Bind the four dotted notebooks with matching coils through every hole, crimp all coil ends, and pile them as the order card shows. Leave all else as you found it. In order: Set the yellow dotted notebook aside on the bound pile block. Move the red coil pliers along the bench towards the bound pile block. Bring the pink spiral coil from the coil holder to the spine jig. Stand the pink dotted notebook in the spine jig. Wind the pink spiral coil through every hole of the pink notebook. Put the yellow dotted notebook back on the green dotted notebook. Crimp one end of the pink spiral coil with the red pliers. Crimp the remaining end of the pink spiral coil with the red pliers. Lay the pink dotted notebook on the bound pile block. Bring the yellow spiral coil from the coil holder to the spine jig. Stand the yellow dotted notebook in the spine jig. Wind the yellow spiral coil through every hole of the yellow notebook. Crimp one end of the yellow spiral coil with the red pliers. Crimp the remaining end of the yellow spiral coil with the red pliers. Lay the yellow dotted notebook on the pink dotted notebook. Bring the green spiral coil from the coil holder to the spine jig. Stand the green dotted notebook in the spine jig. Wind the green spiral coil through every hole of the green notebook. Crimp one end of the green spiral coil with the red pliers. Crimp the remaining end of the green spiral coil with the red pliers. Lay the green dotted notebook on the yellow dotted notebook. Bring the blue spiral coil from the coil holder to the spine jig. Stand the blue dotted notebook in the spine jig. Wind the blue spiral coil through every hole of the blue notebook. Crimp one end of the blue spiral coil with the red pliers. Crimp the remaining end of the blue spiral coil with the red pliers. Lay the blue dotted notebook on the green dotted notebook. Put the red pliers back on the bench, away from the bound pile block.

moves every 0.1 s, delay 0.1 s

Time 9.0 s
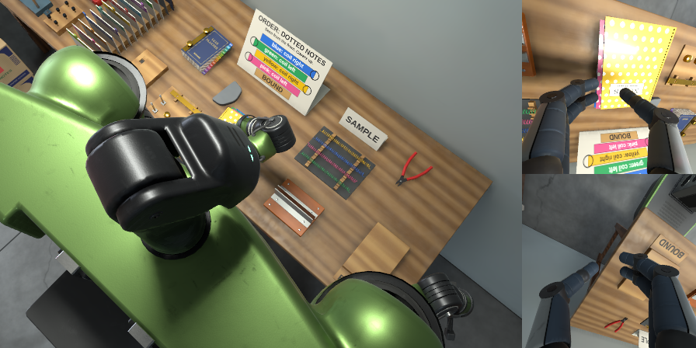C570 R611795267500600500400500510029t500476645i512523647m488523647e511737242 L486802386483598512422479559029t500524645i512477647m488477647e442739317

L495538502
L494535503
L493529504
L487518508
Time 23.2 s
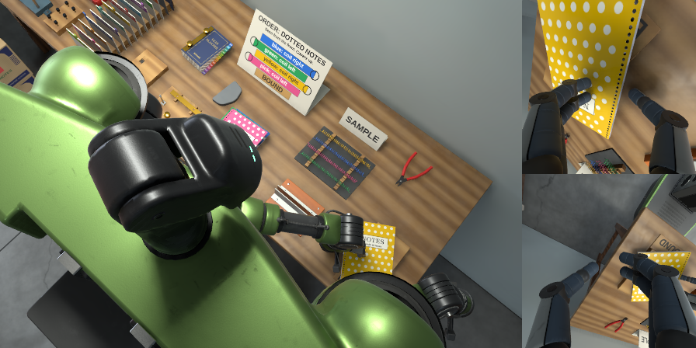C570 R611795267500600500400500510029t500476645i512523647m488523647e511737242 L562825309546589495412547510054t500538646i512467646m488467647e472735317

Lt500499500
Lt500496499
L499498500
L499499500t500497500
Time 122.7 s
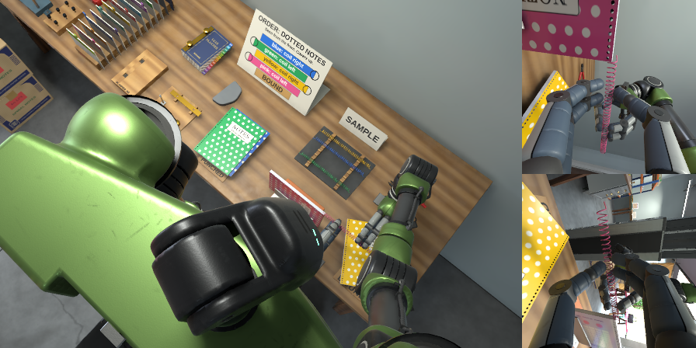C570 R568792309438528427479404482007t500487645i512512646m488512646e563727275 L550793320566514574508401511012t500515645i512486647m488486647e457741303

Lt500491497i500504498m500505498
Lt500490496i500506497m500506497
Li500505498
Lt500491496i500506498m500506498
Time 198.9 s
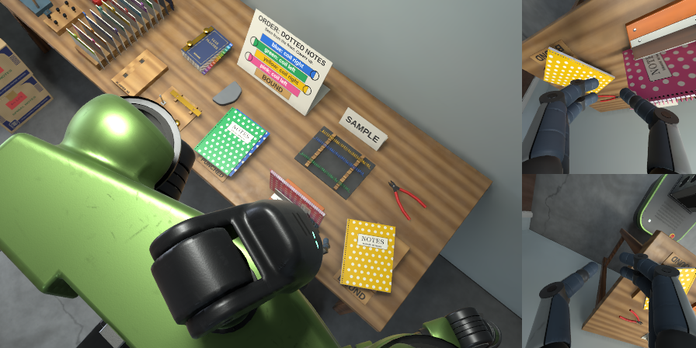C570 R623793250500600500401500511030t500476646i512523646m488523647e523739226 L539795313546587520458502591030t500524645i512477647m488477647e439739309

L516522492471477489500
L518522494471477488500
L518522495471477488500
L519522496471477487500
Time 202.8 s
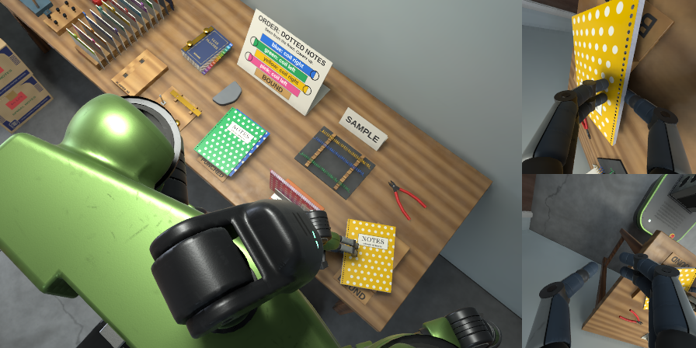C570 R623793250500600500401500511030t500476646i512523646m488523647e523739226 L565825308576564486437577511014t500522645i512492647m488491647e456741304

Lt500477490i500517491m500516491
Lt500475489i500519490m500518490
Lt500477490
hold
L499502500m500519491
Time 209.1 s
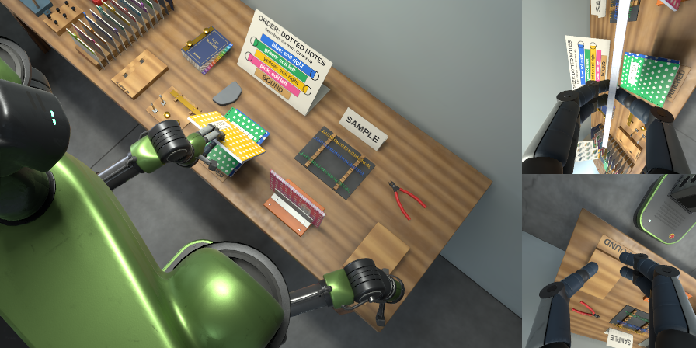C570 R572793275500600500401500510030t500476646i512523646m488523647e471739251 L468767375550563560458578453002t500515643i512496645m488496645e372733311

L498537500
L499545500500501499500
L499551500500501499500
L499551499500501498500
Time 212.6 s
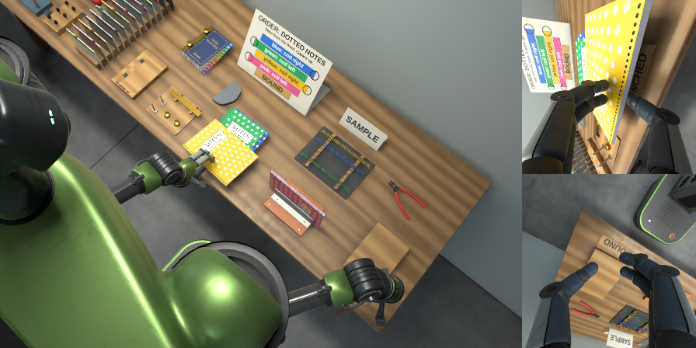C570 R571793275500600500401500510030t500476646i512523646m488523647e471739251 L456817378552562559460579454016t500524645i512492644m488491644e376732301

L501504501492501507500t500507501i500487502m500487502
L502505502490500509500t500508500i500489501m500490501
L503504504489500510500t500508500i500491501m500492501
L504505504488500511500t500509499i500491500m500492500
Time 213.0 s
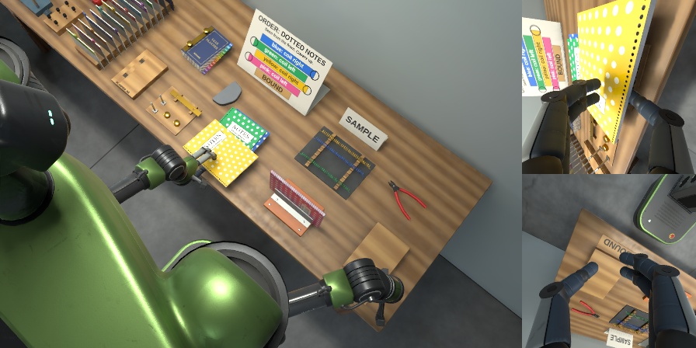C570 R571793275500600500401500510030t500476646i512523646m488523647e471739251 L456818379547571553454571447038t500533645i512478646m488478646e380734305

L504505505488500511500t500508500m500493500
L504506505488500511500t500508500i500493500m500493500
L504506505488500510500t500506500m500495500
L503506503489500509500t500499500
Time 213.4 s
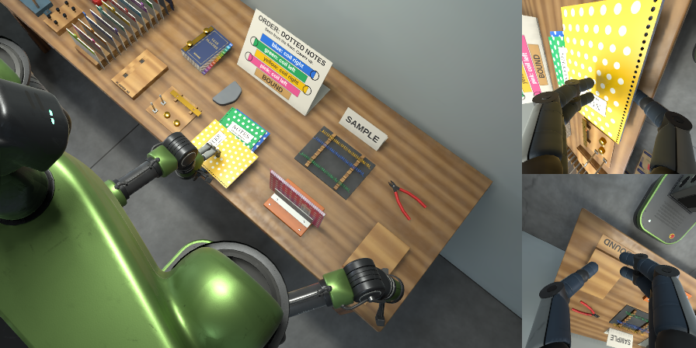C570 R571793275500600500401500510030t500476646i512523646m488523647e471739251 L457820380537582543445557438056t500543645i512469646m488469646e388738311

L498504498492500506500t500494500
L493502492496500504500t500491500
L489499487t500493500
L488496486
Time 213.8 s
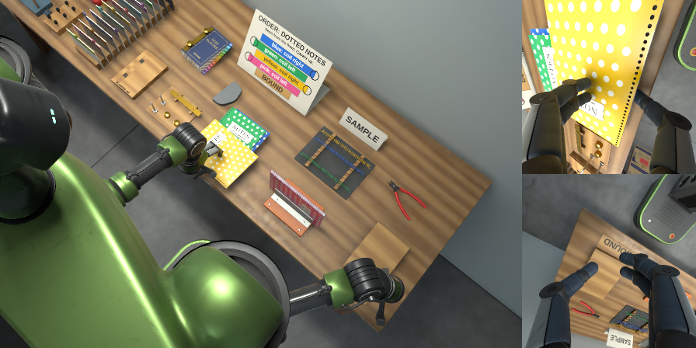C570 R572793275500600500401500510030t500476646i512523646m488523647e471739251 L456822379531588535442547434053t500537645i512467646m488467646e390738313

L491491490
L494488494
L498489498
hold
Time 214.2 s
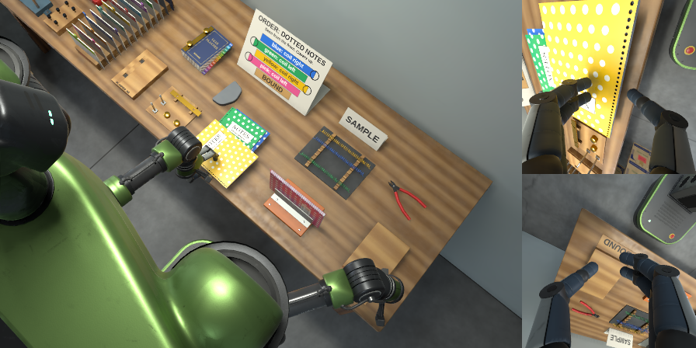C570 R571793275500600500401500510030t500476646i512523646m488523647e471739251 L454819376531588535442547434051t500535645i512467646m488467646e387737310

hold
hold
hold
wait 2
L498485499
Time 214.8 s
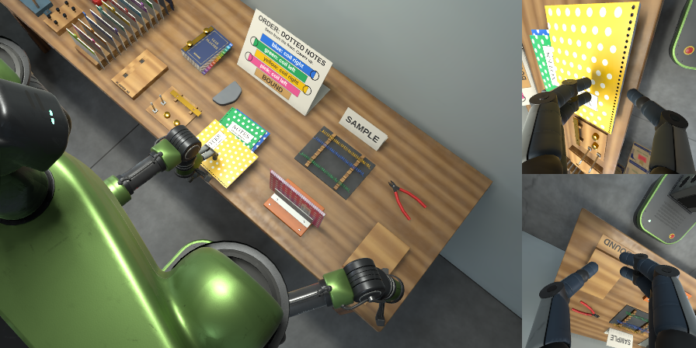C570 R571793275500600500401500510030t500476646i512523646m488523647e471739251 L454818376531588535442547434051t500535645i512467646m488467646e387737310

L499471497500502500500t500496500i500504500m500504500
L504462495502510499500t500490500i500505500m500505500
L511464492504521499500t500494500
L517471490506530499500t500496500i500505500m500505500
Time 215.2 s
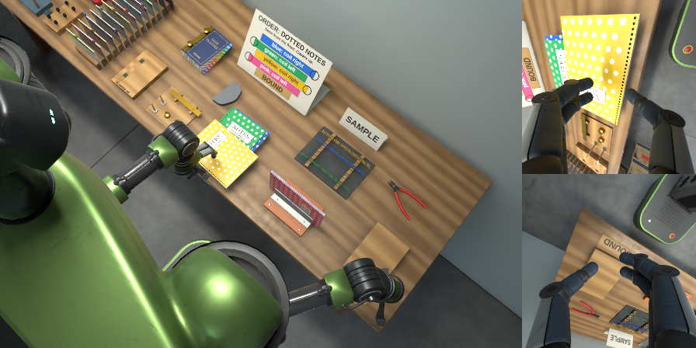C570 R571793275500600500401500510030t500476646i512523646m488523647e471739251 L455808375535588534436548440040t500528645i512471647m488471646e385736309

L521478489507535499500t500497500i500505500m500505500
L523483490507536499500t500495499i500503499m500503499
L523485490507537499500t500498500i500502500m500502500
L524484490507537500500t500495499i500504499m500504499
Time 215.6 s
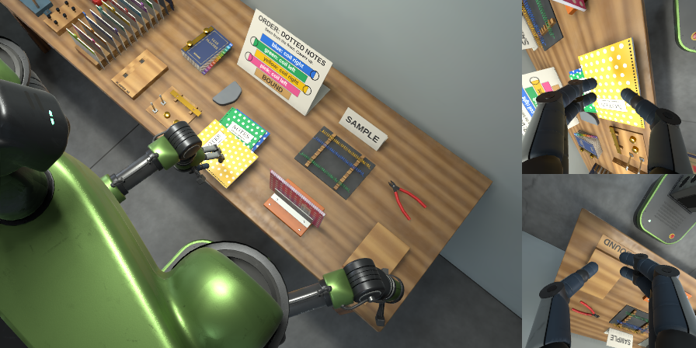C570 R571793275500600500401500510030t500476646i512523646m488523647e471739251 L463801371547585523419552474032t500525645i512475646m488475646e382736310

L524484489507537500500t500501501i500501501m500501501
L524484489507537501500t500496500i500503500m500503500
L524484489507537501500t500502501i500499501m500499501
L525484490508537502500i500499500
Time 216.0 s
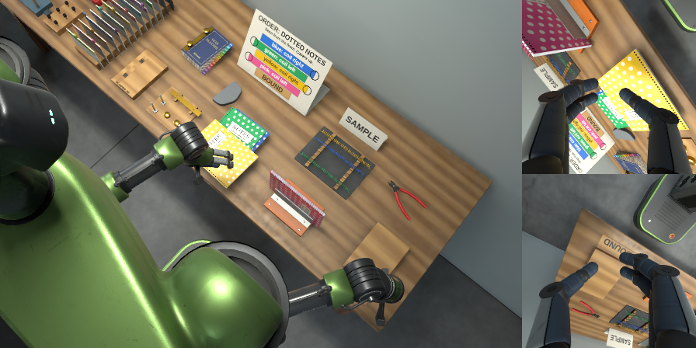C570 R571793275500600500401500510030t500476646i512523646m488523647e471739251 L471796367554584508416552515028t500523645i512477646m488478646e383737314

L525484490508537502500
L525485489508537503500m500499500
L525485489508537503500
L525486489509536504500
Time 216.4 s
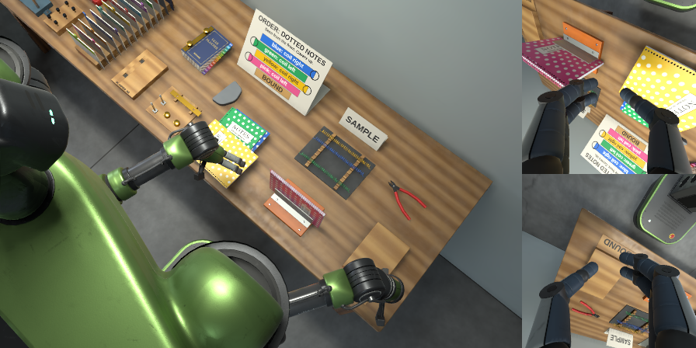C570 R572793275500600500401500510030t500476646i512523646m488523647e471739251 L480791363551586493429546554032t500525645i512476647m488476647e387738319

L526486489509536504500
L526486488509536504500
L526486488510536504500
L525487488510536505500
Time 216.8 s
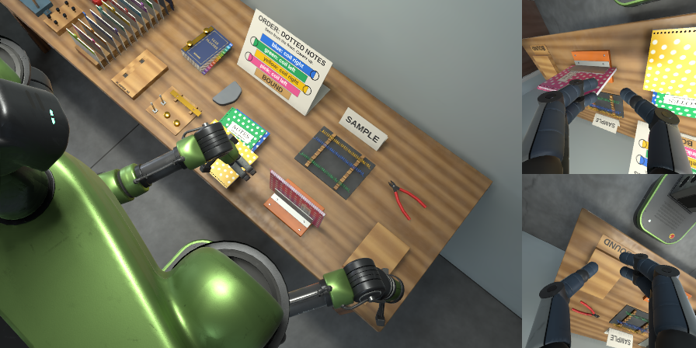C570 R572793275500600500401500510030t500476646i512523646m488523647e471739251 L488787360541589483456536582032t500525645i512476646m488476647e393740323

L525488489511536505500
L525488489511536506500
L526489489511536506500
L526490488512535506500
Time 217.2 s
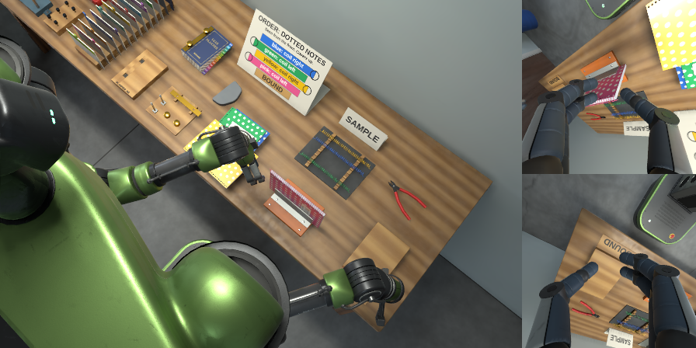C570 R572793275500600500401500510030t500476646i512523646m488523647e471739251 L497783356527594480493523597032t500525645i512476646m488476647e401741327

L526491488512535506500
L526491487512535506500
L526492487513535507500
L526494488513534507500
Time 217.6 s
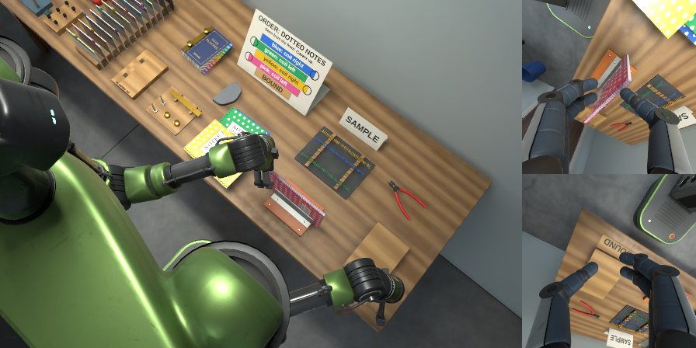C570 R572793275500600500401500510030t500476646i512523646m488523647e471739251 L506780352512598486531510594032t500525645i512476646m488476647e410741329

L525495488513533507500
L522496489511530506500
L517496491509524504500
L510498494506515502500
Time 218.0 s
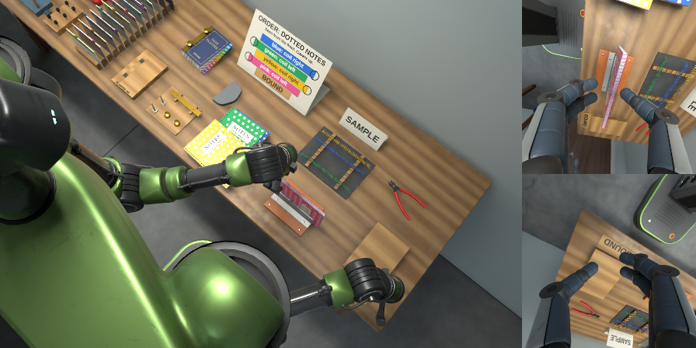C570 R572793275500600500401500510030t500476646i512523646m488523647e471739251 L514779349501600497562502578032t500525645i512476646m488476647e418740329

hold
hold
hold
L499500500500500500500
hold
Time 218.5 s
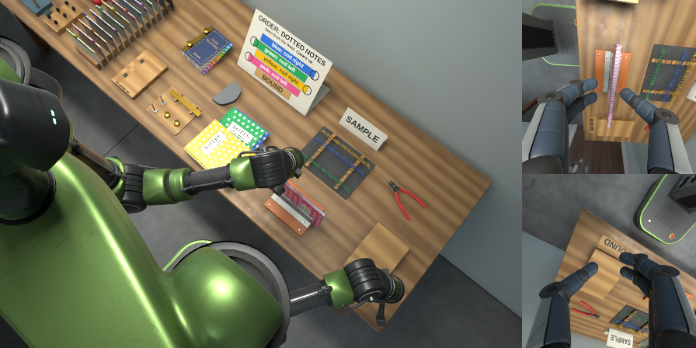C570 R572793275500600500401500510030t500476646i512523646m488523647e471739251 L515779348500600500567500574032t500525645i512476646m488476647e418740329

L499499500
hold
hold
hold
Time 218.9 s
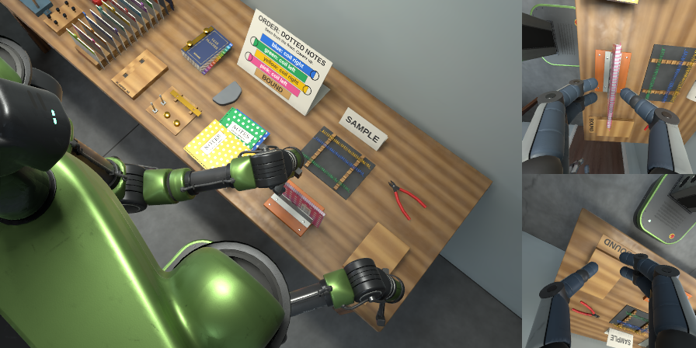C570 R572793275500600500401500510030t500476646i512523646m488523647e471739251 L515779348500600500567500574032t500525645i512476646m488476647e419740329

L498500500
L497500500
hold
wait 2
L506507497
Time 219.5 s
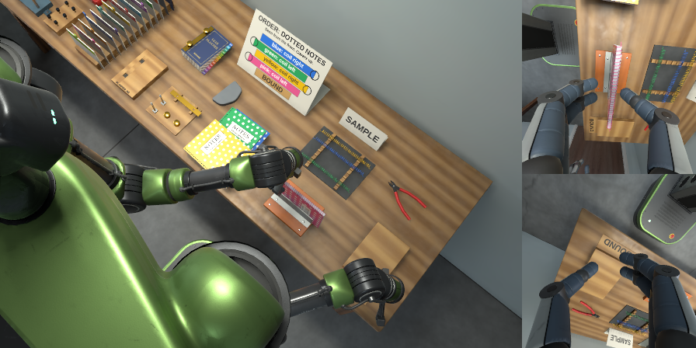C570 R572793275500600500401500510030t500476646i512523646m488523647e471739251 L515779348500600500567500574032t500525645i512476646m488476647e418740329

L514514493
L522522489
L524525488
L520527490
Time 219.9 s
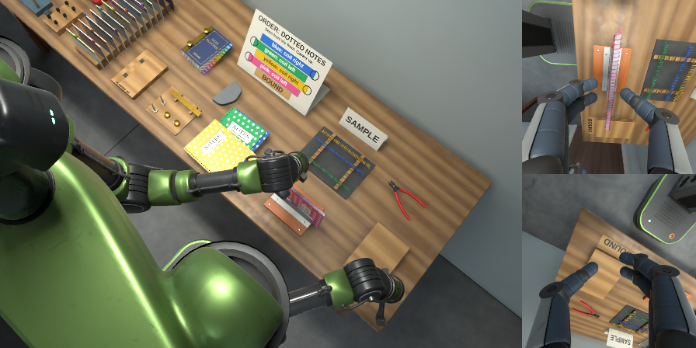C570 R572793275500600500401500510030t500476646i512523646m488523647e471739251 L521785346500600500567500574032t500525645i512476646m488476647e423739329

L513527493
L505528497
L501528499
L499527500
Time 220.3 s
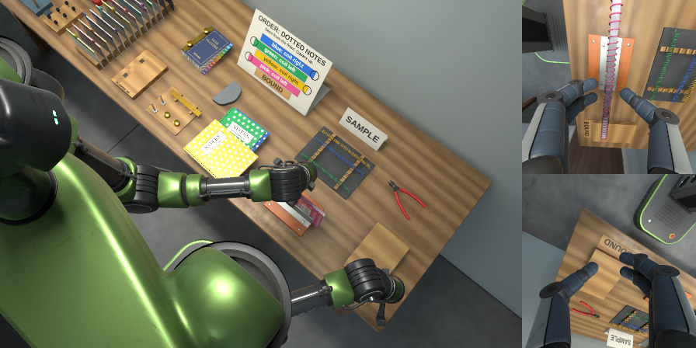C570 R572793275500600500401500510030t500476646i512523646m488523647e471739251 L524795344500600500567500574032t500525645i512476646m488476647e426738329

L498524500
L499516499
L499508499
hold
